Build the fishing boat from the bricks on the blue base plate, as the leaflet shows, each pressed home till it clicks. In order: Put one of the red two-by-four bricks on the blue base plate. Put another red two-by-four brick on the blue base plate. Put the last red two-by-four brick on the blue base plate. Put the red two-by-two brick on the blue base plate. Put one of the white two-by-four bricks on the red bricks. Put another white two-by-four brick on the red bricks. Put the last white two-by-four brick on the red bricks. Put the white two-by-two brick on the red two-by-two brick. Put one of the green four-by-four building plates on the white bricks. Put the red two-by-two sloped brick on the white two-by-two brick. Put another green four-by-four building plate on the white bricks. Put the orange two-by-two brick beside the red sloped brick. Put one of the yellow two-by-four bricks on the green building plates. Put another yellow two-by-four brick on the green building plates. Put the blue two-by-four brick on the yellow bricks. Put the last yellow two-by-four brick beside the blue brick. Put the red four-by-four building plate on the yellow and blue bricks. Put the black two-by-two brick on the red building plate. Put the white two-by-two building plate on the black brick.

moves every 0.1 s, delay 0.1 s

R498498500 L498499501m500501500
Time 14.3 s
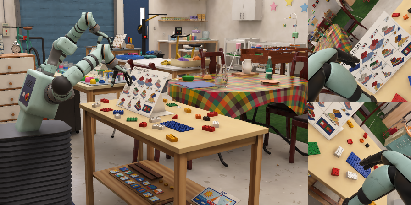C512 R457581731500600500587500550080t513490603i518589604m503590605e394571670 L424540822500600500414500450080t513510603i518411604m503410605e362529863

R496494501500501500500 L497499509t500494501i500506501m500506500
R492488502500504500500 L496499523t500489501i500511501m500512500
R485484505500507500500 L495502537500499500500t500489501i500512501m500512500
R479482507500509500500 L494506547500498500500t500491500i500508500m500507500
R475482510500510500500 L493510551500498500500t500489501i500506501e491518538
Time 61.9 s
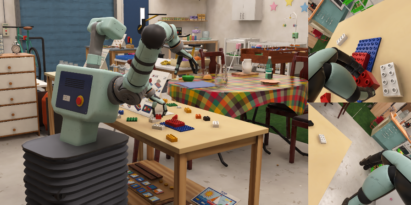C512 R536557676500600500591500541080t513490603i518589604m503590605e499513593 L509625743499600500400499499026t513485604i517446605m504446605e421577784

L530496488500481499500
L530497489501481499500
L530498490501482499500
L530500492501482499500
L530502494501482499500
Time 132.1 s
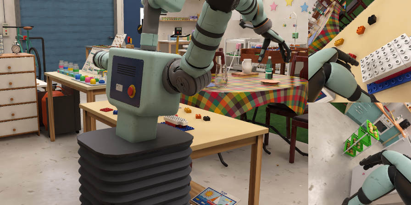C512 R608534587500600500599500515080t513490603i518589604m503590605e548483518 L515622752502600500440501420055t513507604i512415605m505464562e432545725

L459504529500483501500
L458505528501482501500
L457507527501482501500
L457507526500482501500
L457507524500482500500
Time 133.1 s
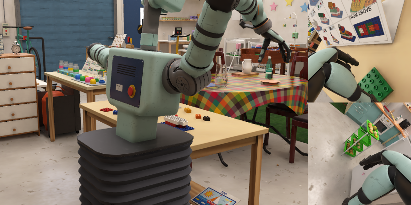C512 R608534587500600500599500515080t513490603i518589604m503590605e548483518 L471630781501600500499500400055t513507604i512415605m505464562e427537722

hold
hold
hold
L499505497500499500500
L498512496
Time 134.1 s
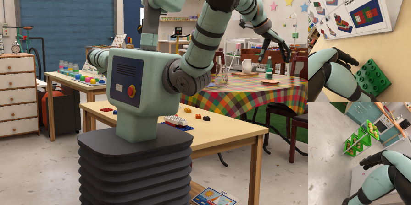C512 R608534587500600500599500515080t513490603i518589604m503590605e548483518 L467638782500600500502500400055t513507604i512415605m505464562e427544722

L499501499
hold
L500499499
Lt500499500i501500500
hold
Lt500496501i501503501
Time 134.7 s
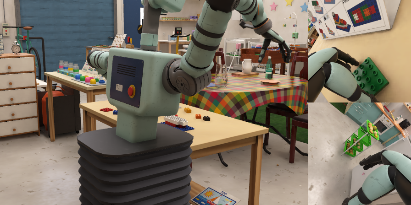C512 R608534587500600500599500515080t513490603i518589604m503590605e548483518 L468640782500600500502500400055t513507604i513415605m505464562e427546722

Lt500491502i500509502
Lt500478503i500523503m500500498
L500500499t501466500i502534500m500500497
Lt501469499i502531498
Lm500500497
Lt502476498i502525498
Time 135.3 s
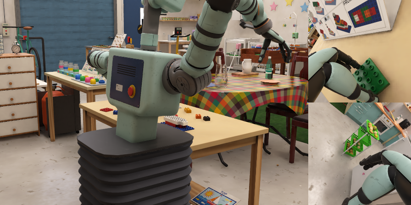C512 R608534586500600500599500515080t513490603i518589604m503590605e548483518 L468639782500600500502500400038t512496606i513426607m505464559e427546722

Lt502478499i502522499m500500497
Lt501482499i501519499
Lt501484500i501516500m500500497
hold
L499502499t501483499i501517499m500500498
L499500499m500499498
L499497499
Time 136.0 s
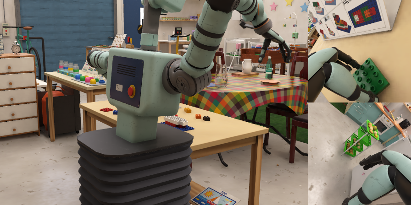C512 R608534587500600500599500515080t513490603i518589604m503590605e548483518 L468639782500600500502500400039t512496606i513426607m505464554e427546722

L499487499
L503475497500502500500t501481499i501519499
L515472489500508500500
L527474482500513500500
L534479478500516500500
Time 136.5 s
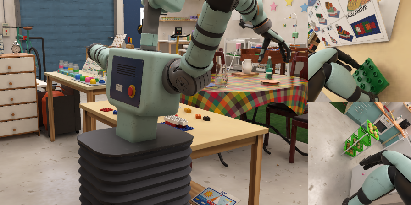C512 R608534587500600500599500515080t513490603i518589604m503590605e548483518 L472630779500600500494500400039t512496606i512426606m505463553e427537722

L538484477500517500500
L539487477500517500500
L539488476499517500500
L539489476499517500500
L540490476500518499500
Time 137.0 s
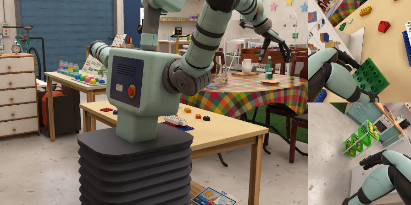C512 R608534587500600500599500515080t513490603i518589604m503590605e548483518 L493623767499600500463500407039t512496606i512426606m505463553e429534722

L541493477500518499500
L541497477500517500500
L540499477499517500500
L540500476499517499500
L539500476500516499500
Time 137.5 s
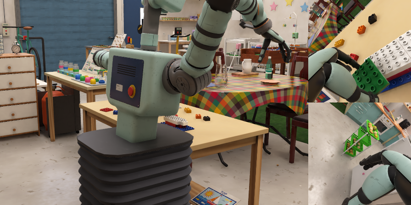C512 R608534587500600500599500515080t513490603i518589604m503590605e548483518 L514621756499600500437499423039t512496606i512426606m505463553e433545725

L537501476500516499500
L531503480500514499500
L523504485500511500500
L513502491500506500500
hold
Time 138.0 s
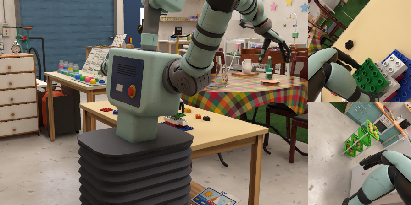C512 R608534587500600500599500515080t513490603i518589604m503590605e548483518 L533623744499600500417499444039t512496606i512426606m505463553e442558728

L499498499500500499500
hold
hold
L500503499501500500500
L500508499502500500500
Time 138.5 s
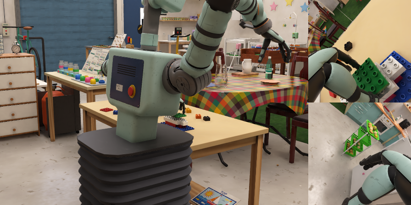C512 R608534587500600500599500515080t513490603i518589604m503590605e548483518 L534624744500600500417500444039t512496606i512426606m505463553e443558728

L500506499
L500502499
hold
hold
L499498499
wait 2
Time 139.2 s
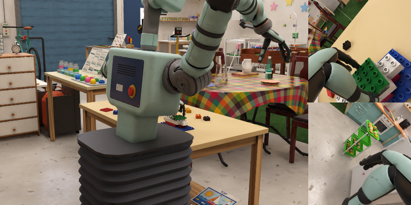C512 R608534587500600500599500515080t513490603i518589604m503590605e548483518 L534626744500600502417501444039t512496606i512426606m505463553e443561728

L499500499500499501500
L499501499
L500501499
L500501499
hold
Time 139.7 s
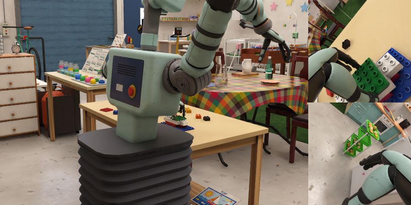C512 R608534587500600500599500515080t513490603i518589604m503590605e548483518 L534627744499600501418500443039t512496606i512426606m505463553e444562728

hold
Lt502486500i501514500
L499498499t500495500i500505500
Lt500501500i500499500
L500496499t500501500i500499500
L500493499t500502500i500499500
L499491499501500500500t500502501i500498501
L499491499t500506500i500494500m500500501
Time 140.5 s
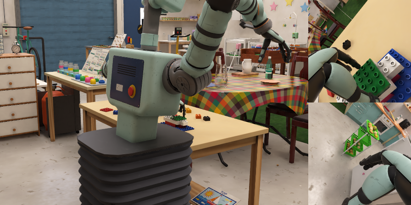C512 R608534587500600500599500515080t513490603i518589604m503590605e548483518 L534626744499600501417500444043t512499605i512424606m505463553e444561728

L500491499t500507499i500493499m500501505
Lt501506498i501494498m500500505
Lt501505499i501495499m500500505
L499498500t500503499m500500505
Li500496499
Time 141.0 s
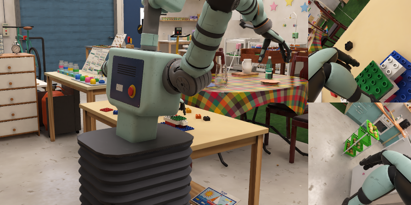C512 R608534587500600500599500515080t513490603i518589604m503590605e548483518 L534624744499600502417500443055t513507604i513416606m505463558e443559728

L499498499500502500500t500496500i500502500m500500503
L499499499500508500500t500490500i500508500
L499499499499513500500t500486500i500512500
L500498499499516500500t500487500i500511500
L499498499500517500500t500487500i500511500
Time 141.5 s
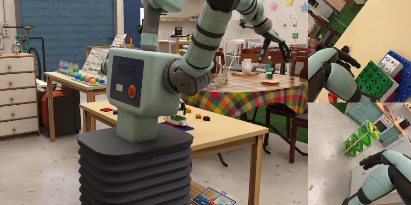C512 R608534587500600500599500515080t513490603i518589604m503590605e548483518 L534624744499600502410500456040t513497604i513425605m505463562e443557728

L499499500500517500500t500497500i500505500
L499499500499517499500t500489499i500510499m500500499
L499498500499517500500t500499500i500502500m500500501
L499499499499517500500t500497500i500504500
L500499499499517500500t500495500i500507500m500501500
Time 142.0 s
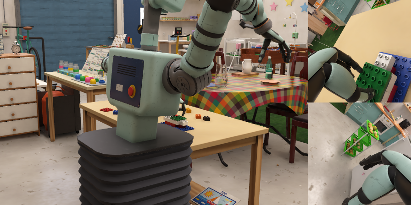C512 R608534587500600500599500515080t513490603i518589604m503590605e548483518 L533624744500600501401500487024t513486604i513435605m505463562e443554729

L499498500500517500500t501480496i502522495m500500497
L499498499500517500500t500498500i500503500m500500499
L499499499499516500500t500504501i499494501m500500501e506506501
L499501499500510500500i499488502
L500503499m500500501
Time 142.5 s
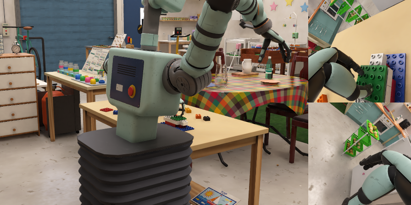C512 R608534587500600500599500515080t513490603i518589604m503590605e548483518 L533624744500600500401500516013t513479604i513444605m505464561e445556729

L500507499500500498500
L499511499499500496500
L498512499499500496500
L498515499499500496500
L499515500499500498500
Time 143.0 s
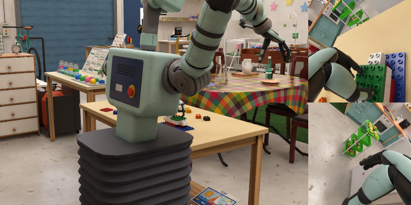C512 R608534586500600500599500515080t513490603i518589604m503590605e548483518 L533626744504600500402504518021t512484604i513438605m505464562e445559729

L499515500500500502500
L501515500501501508500i500499501
L501515500501501512500
L499515500501500509500t502499500
L497515500t501499500
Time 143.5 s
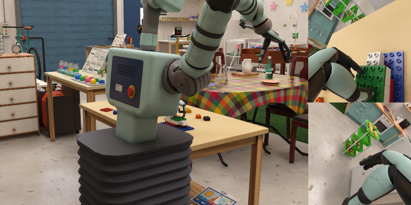C512 R608534586500600500599500515080t513490603i518589604m503590605e548483518 L534626744496600501402496519020t512485605i513440605m505464562e448558730

L495516501499500497500i500495502
L494517501498500492500
L495517501498500495500i500494501
L497517501499500500500i500494501
L499517500500500504500i500496500
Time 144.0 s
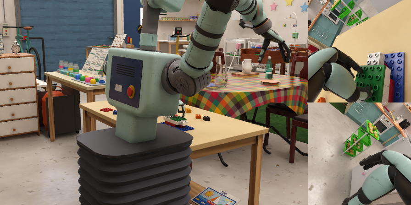C512 R607534586500600500599500515080t513490603i518589604m503590605e548483518 L533626744504600500402504518018t512481603i513437606m505464562e446559729

L500517500501500506500t501503502
L499518501
L497517501499500501500t501503501
L497513501
L497507501
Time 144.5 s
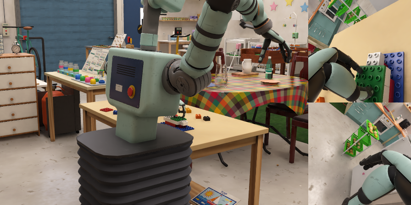C512 R608534586500600500599500515080t513490603i518589604m503590605e548483518 L534626744500600500402500518019t512482604i513438605m505464562e447559729

L498499501t501504501
L498491501500500500500t501505501i500496501
L499490500t500502500
L499493498t500499500i500502500
Li500504499
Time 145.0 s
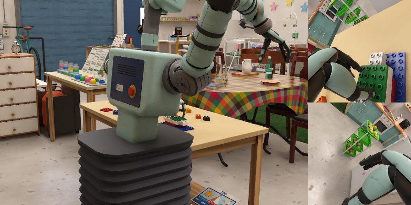C512 R608534587500600500599500515080t513490603i518589604m503590605e548483518 L533624745500600500402500518025t513486605i513433606m505464562e446557729

hold
L500498500t499502499i500499499
L501494505500495500500t499507499i500492500
L501489511500488500500t500509499i500491500
L501489516500484500500t500507500i500493500
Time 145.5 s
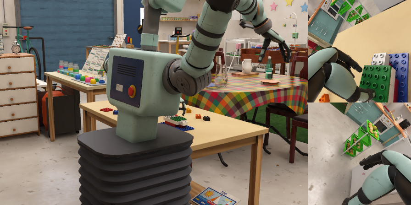C512 R608534587500600500599500515080t513490603i518589604m503590605e548483518 L534622746500600500401500513028t513488604i513432605m505464562e446556729

L501492518500482500500
L501494520501482500500
L500496521501482500500
L500496521500481500500
L499497521500481500500
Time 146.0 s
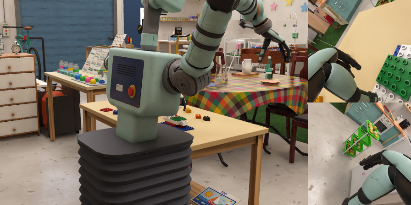C512 R608534587500600500599500515080t513490603i518589604m503590605e548483518 L534619757500600500402500478035t513494604i513428605m505464562e446552730

L499498521501482500500
L499498521501481500500
L499499520501481500500
L499500521501482500500
L499501520500482500500
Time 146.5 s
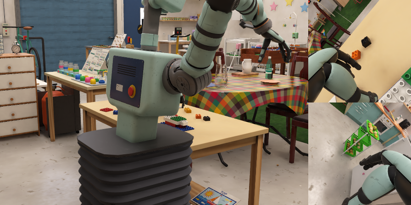C512 R608534587500600500599500515080t513490603i518589604m503590605e548483518 L534619769500600500416500445036t513494604i513428605m505464562e449552731

L499502520500481500500
L499503520501481500500
L499505520501481500500
L499506519501481500500
L499507519501482500500
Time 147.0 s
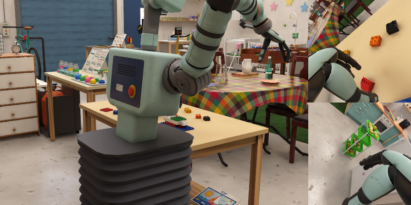C512 R608534587500600500599500515080t513490603i518589604m503590605e548483518 L534622781500600499441500419036t513494604i513428605m505464562e455556731

L499509518501482501500
L500511516501481501500e522510500
L500513513501481500500
L500514510501483500500
L500509505500490500500
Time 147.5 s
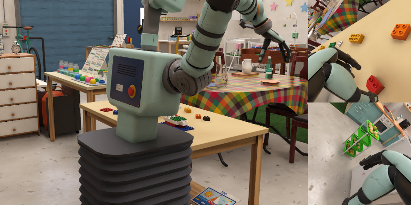C512 R608534587500600500599500515080t513490603i518589604m503590605e548483518 L533628790500600500470500405036t513494605i513428605m505464562e464562731

L500502501
hold
L499498498501500501500
hold
hold
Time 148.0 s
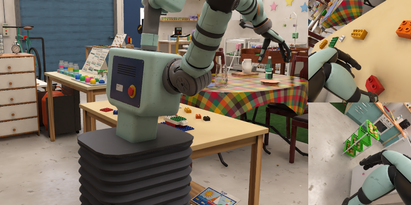C512 R608534587500600500599500515080t513490603i518589604m503590605e548483518 L533630792500600500479500402036t513494605i513428605m505464562e468564731

L499505499500499499500t500497500i500503500
L497512498500498499500t500494500i500506500
L497514498
L498512499500499500500t500496500i500505500
L499508499t500496500i500505500
